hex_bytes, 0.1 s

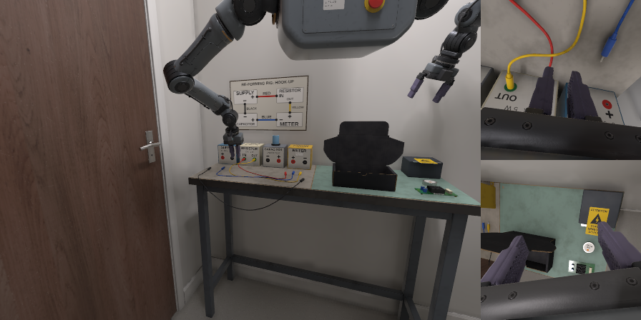R 754 -23 971, -17 91 38, 98 21 -6, 94. L -31 247 1194, 9 95 29, -95 0 30, 22. Base. Camera 324, -1 22 97, 100 3 0

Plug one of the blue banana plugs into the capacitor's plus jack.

8008008008008008000008868EE7F27E58167D7C39800800800
